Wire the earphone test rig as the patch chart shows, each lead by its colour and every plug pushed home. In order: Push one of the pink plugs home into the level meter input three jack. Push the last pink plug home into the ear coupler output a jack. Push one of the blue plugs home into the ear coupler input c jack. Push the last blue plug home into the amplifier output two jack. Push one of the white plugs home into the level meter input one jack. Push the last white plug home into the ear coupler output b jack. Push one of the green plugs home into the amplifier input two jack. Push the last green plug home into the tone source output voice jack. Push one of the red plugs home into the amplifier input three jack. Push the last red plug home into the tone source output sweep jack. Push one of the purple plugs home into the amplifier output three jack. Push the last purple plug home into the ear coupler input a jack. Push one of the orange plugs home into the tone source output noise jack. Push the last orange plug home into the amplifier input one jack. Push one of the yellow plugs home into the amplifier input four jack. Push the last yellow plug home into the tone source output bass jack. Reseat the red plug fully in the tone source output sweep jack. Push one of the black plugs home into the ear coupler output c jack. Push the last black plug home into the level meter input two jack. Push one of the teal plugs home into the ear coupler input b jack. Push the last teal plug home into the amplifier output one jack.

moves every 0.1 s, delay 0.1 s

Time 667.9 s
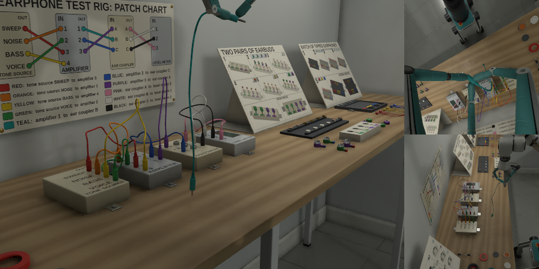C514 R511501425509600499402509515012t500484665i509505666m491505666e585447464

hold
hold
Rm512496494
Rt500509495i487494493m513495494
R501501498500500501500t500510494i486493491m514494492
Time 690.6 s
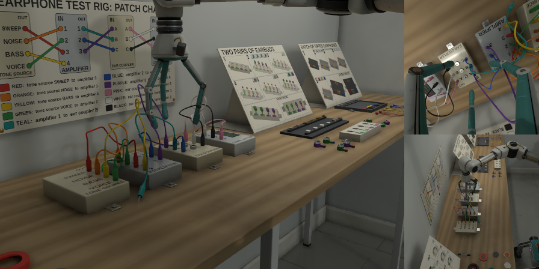C514 R480551490500600500401500516099t500444699i548528700m452528699e571478470

R501491498
R501492498
R500492498
Re497495497
hold
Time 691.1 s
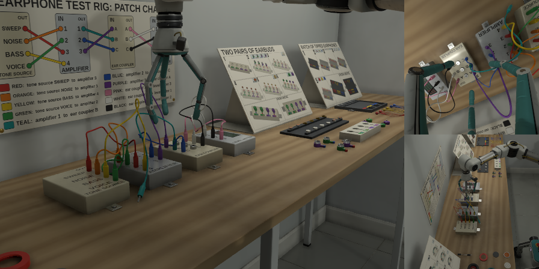C514 R480548489500600500401500516099t500444699i548528700m452528699e571476470

hold
hold
R501499499
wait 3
R501495498t500505500i496497500m505497500
R502490497t500511500i491494500m509494500
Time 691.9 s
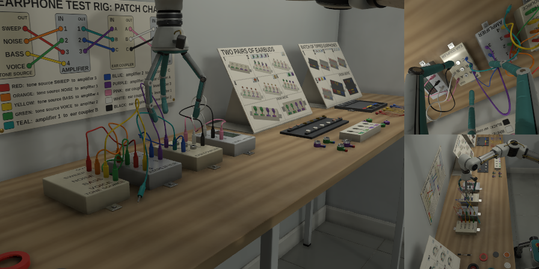C514 R480548490500600500401500516099t500444699i548528700m452528699e571475469

R503482496t500512500i490494500m511494500
R505476494t500512490i490494491m510494489
R507471490500503500500t500512478i490494478m510494478
R510470484500506500500t500512471i489494470m510494471
R514475477499511499500t500511480i491495479m509495480
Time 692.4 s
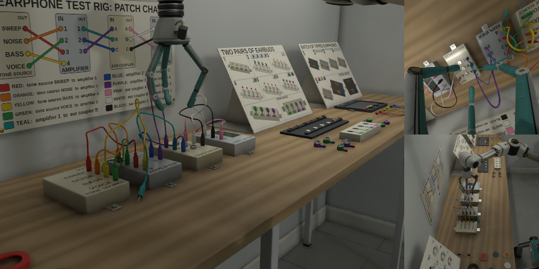C514 R482542488500600500401500516060t500463688i532518689m469518687e572472469

R517482471498516499500t500511491i491495490m509495491
R520489465498520498500t500510498i492495498m508495498
R522495461497523498500t500506499i495497499m505497499e520491506
R523497459497525498500t500504500i496498500m504498500
R524498457497526498500t500505497i495497497m505497497
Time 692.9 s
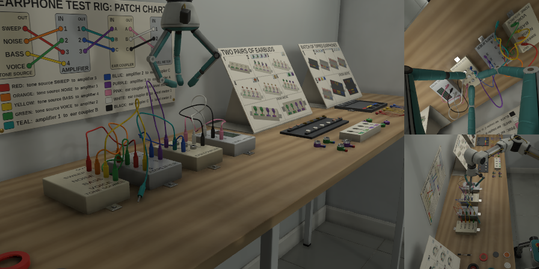C514 R489535476501600498408502539027t500480667i518510667m483510667e581467472

R524499457497526498500t500502500i498499500m501499500
R523500457497526498500t500503498i496498498m504498498
R520502459497526498500t500499502i501501502m499501502e515494503
R517505460497526498500
R510511463497526498500
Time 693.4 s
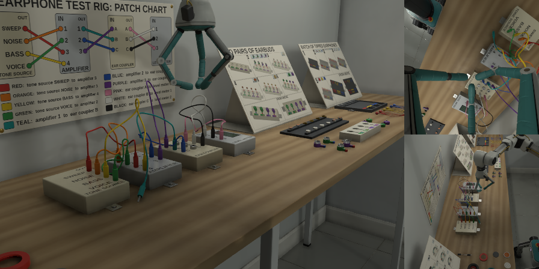C514 R497535461502600494425505566018t500484666i513508666m487508666e587465473

R503515465497526498500i501500500
R496521468497527498500
R492525470497526498500
R488528471497526498500
R488529472497526498500e485508498
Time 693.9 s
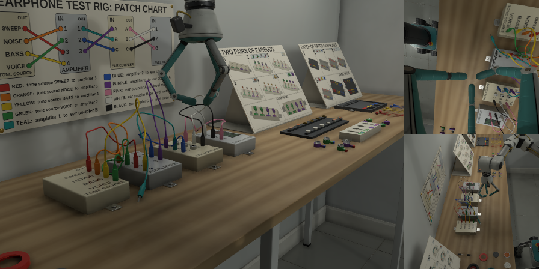C514 R498542448502599490453510588022t500483668i515509668m485509668e587464473

R488529472497526498500e485507497
R487529472497526499500e486507497
R487529472498526499500
R486530474498525499500
R484528478498523499500
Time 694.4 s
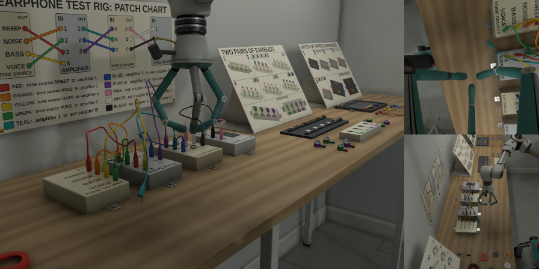C514 R493554437500599486487514598022t500483668i515509668m485509668e581467472

R481528484498520499500
R477527492498515500500
R473526499499512500500
R473523504499508500500
R474520506500506500500
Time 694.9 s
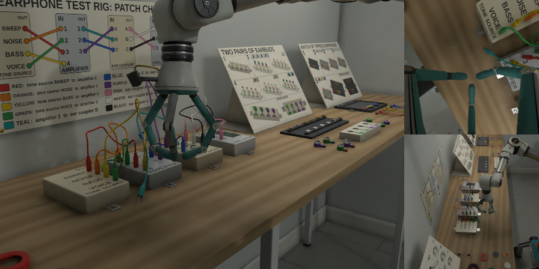C514 R485565432498599483513517598022t500483668i515509668m485509668e573472469

R480516505500504500500e483511493
R485511504
R492506502500502500500
R496502500
hold
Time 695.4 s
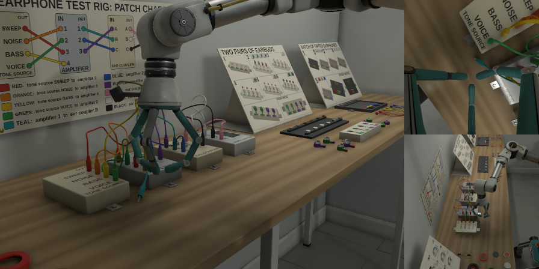C514 R477572434497598483519517597022t500483668i515509668m485509668e566476467

hold
hold
R498500499
R495502499500500501500
R489506500
R484509500
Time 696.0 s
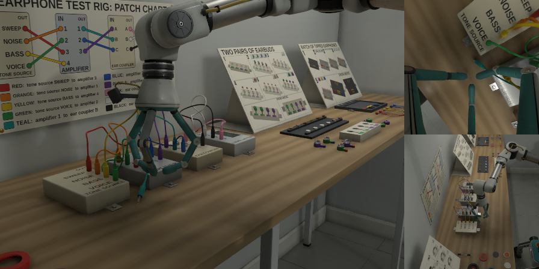C514 R476572434497598483519518596022t500483668i515509668m485509668e565476466

R482512500499500501500
R482515500
R486517500
R490517501
R495517500
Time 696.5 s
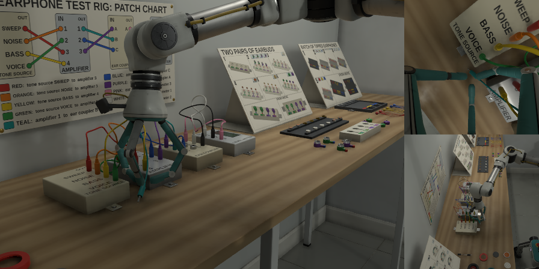C514 R469578435496598481519519596022t500483668i515509667m485509668e560481464

R498515500
R500514500
R500512500
R500509499
R500507499
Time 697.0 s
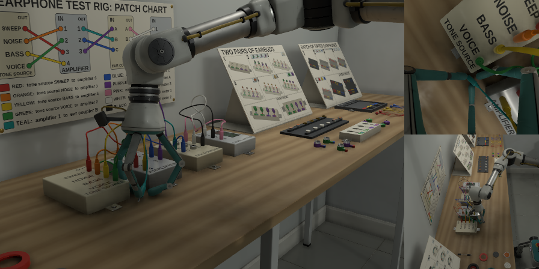C514 R469584435496598481519519596022t500483668i515509667m485509668e559485463

Re499501499
hold
hold
hold
hold
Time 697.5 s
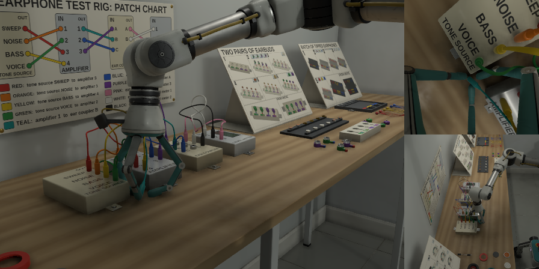C514 R468585435496598482519519596022t500482668i515509667m485509667e558485463

Ri496498501m503498501
Rm504498501
Rm504498501
Ri496498501m504498501
Ri496498501m504498501
Rt500501499i499500500m501500500
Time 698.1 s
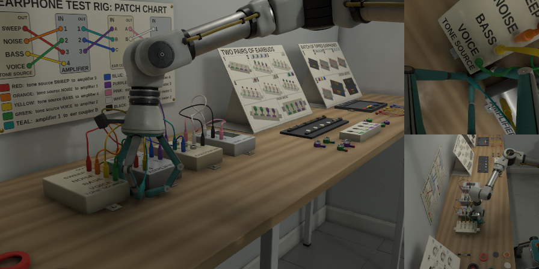C514 R468585435495598482519519596015t500482668i511506667m489506667e558485463

Rt500505498i497498498m503498498
Rt500506498i496498498m503498498
hold
Rt500504499i496498499m504498499
Rt500504498i496498498
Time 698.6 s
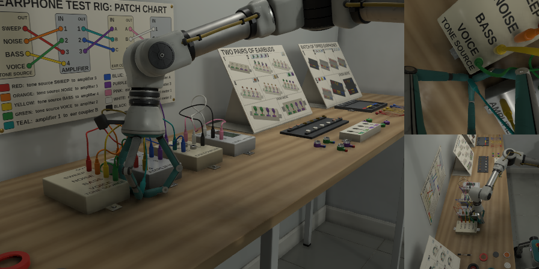C514 R468585435496598482519519596007t500486666i507504666m493504665e558485463

Rt500505498i495497498m505497498
Ri494497497m506497497
Rt500506498i494496497
Rt500507497i493496496m507496496
hold
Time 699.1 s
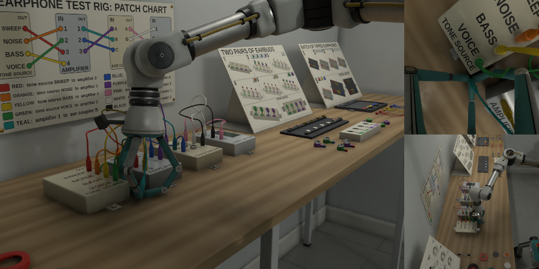C514 R468585435496598481519519596004t500487665i506504665m494503665e558485463

hold
R502500499t500508497i492495496m508496496
R503498498
R506495496500499500500
R509492494
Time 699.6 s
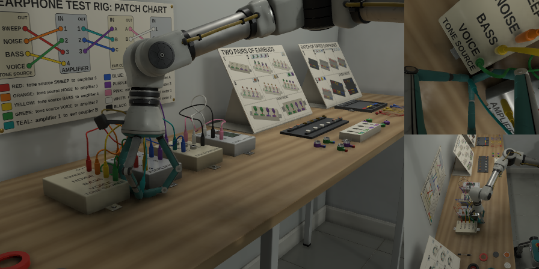C514 R468585435496598481519519596004t500488665i505504665m494503665e558485463

R515490489500497500500
R520489485500495500500
R527492481500493500500
R531494480500492500500
R534496482500490500500e518492510
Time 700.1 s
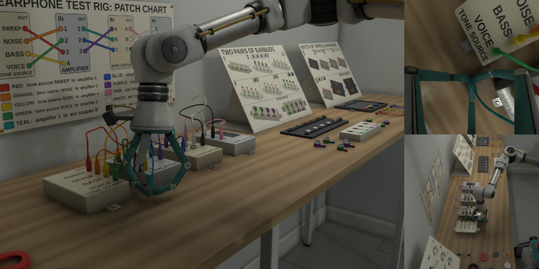C514 R476582430496598481514519597003t500489666i505504666m494503665e564482467

R535497485500488499500
R535498490500486499500
R535499496500485499500
R534499500500484500500
R534500502500484500500
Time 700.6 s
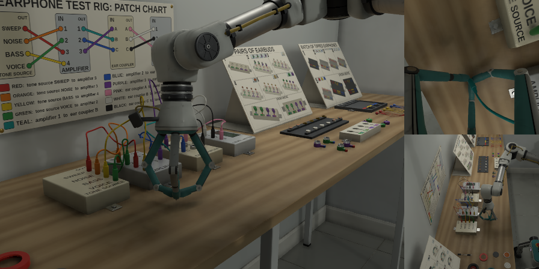C514 R488581426500598481499519598003t500489666i505504666m494503665e570480470

R530502502500486500500
R525504502500488499500
R517506501500492499500
R510507499
R505506499
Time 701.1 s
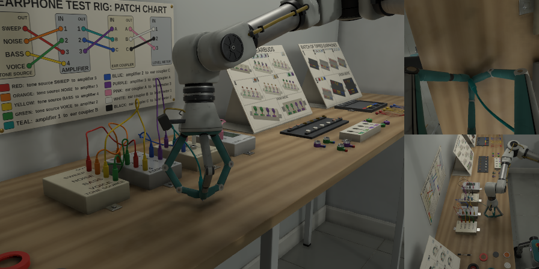C514 R499582427503598481481519596003t500489666i505504666m494503665e578480473

R502505499
hold
hold
hold
hold
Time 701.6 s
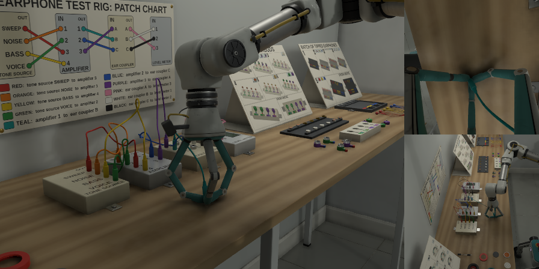C514 R501585427504598481480519596003t500489666i505504666m494503665e578482474

Rt500504498i496497498m504497498
Rt500501500i499500500m501500500
Rt500499500i501500500m499500500
Rt500498500i502501500m498501500
Rt500498500
Rt500498500i502501500m498501500
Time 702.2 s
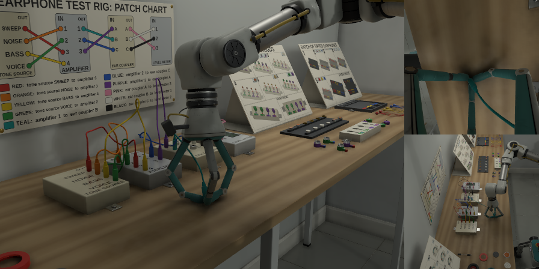C514 R501585427504598481480519596008t500486666i507505666m493505666e578482474

Rt500494500i507503500m493504500
Ri507503501m493504501
Rt500497501
Rt500501501m498501501
Rt500502501
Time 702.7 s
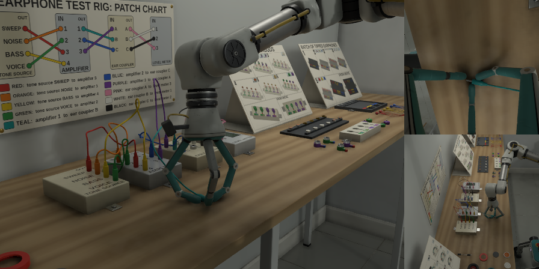C514 R501585427504598481480519596022t500481667i514508667m486509667e578482474

R500500499
hold
Rm499500501
R500499498i501501501
R500498498
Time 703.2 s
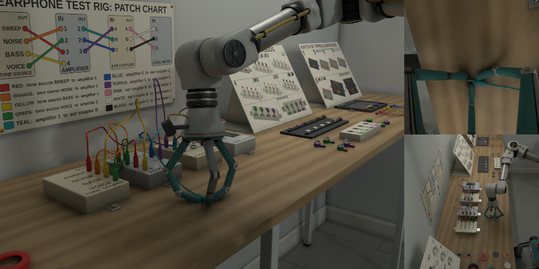C514 R500585427504598481480519596021t500482668i514508667m485508667e578482474

R500495497
R501492496i502501501
R501489496i501500500
R501488495e502493500
R501487496e501491499
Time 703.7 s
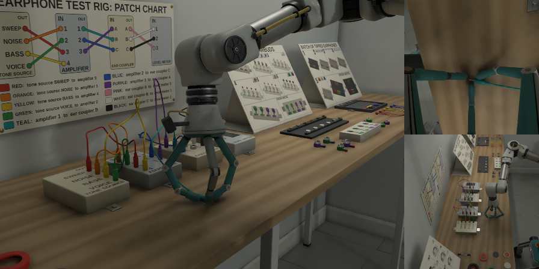C514 R501582427503598481480519596023t500482668i516509668m485509668e578480474

R501487496i499500500
R502486499
R503485504499500500500
R504485510
R504484514498500500500
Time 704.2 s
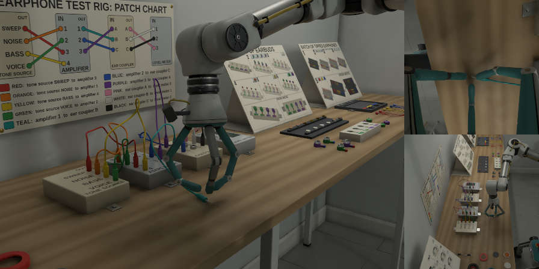C514 R501578427503598481480519596022t500482668i515509668m485509668e579477474

R505484516
R505483517498499499500
R505485516
R504487514
R503490509
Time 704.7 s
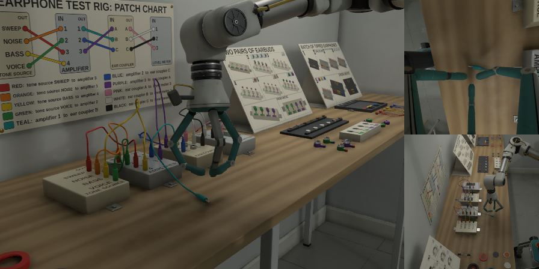C514 R503572433504598479479522595022t500482668i515509668m485509668e584476475

hold
hold
hold
hold
R499501498500498500500
R498503497500496500500
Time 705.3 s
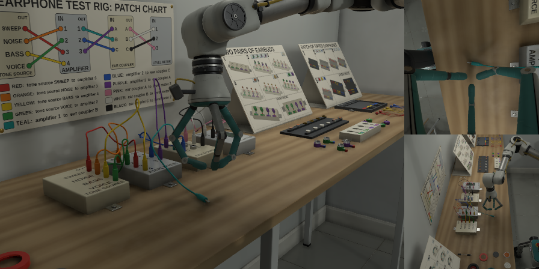C514 R504570435504598479479522595022t500482668i515509668m485509668e586475476

R496508496500492500500
R494512494500488500500
R492516493500483500500
R490519491500480499500
R490521491500480499500e475514492
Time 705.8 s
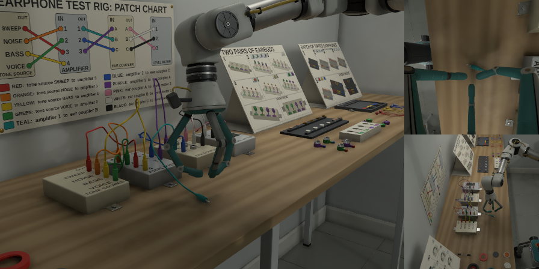C514 R502574434508597479466522591022t500482668i515509668m485509668e582478475

R491520492500482500500e477512492
R493519493500485500500
R495517495500489500500
R497514497
R499512498
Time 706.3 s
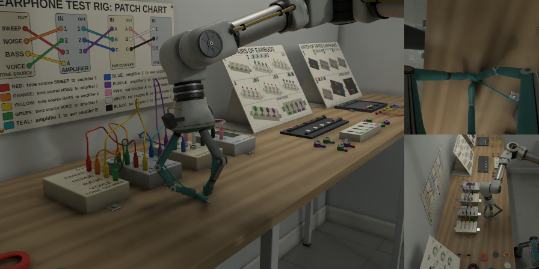C514 R499583432513597481447523581022t500482668i515509668m485509668e573483472

R500508498
R500505499
R500504499
R500504500500500500500
Ri501500500
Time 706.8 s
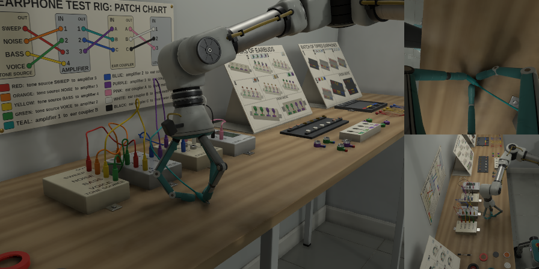C514 R499584431513597481446523581022t500482667i515509667m485509668e572484472

hold
Rt500501501
hold
Rt500499501i498499500m503499500
Ri496498500m504498500
Rm504498500
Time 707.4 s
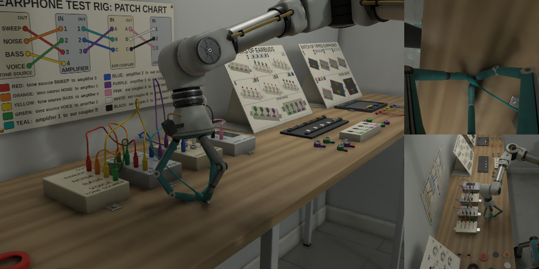C514 R499584431513597481446523581020t500481667i513508667m487507667e572484472

R501503499i496498501m504498501
Rt500500501i496498501m504498501
Ri496498501m500500501
Rt500502499i498499499m502499499
Rt500505497i497498497m505498497
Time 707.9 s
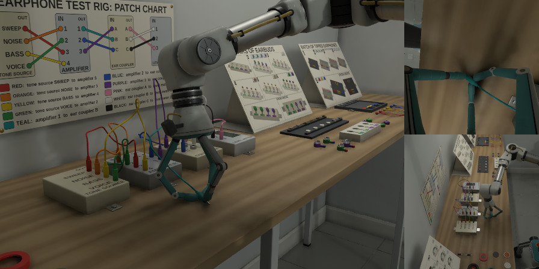C514 R499584431513597481446523581016t500480667i509505667m489505667e572484472

Rt500505498
hold
Ri496498498
Rt500505499m505497498
Rt500505498i495497497m506497497
hold
Rt500506497i493496496m507496496
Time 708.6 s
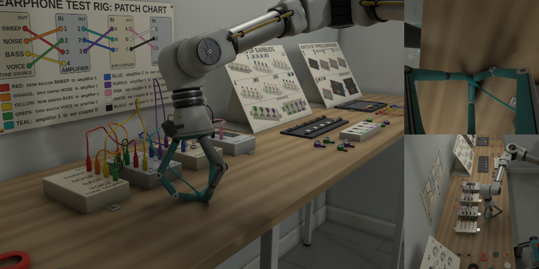C514 R499585431513597481446523581014t500481666i509505666m490505666e572484472

hold
Rt500507498i492496496m509495496
hold
hold
R501500500t500508497i490495494m511494494
R501497500i489494494m511494493
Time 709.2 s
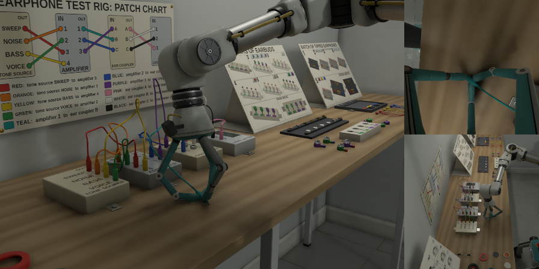C514 R499585431513597481446523581012t500482665i509505666m491505666e572484472

R502491500501500500500
R503484501502501501500t500508497
R506472503505502503500
R511462505508503505500e519472504
R516452509513504506500
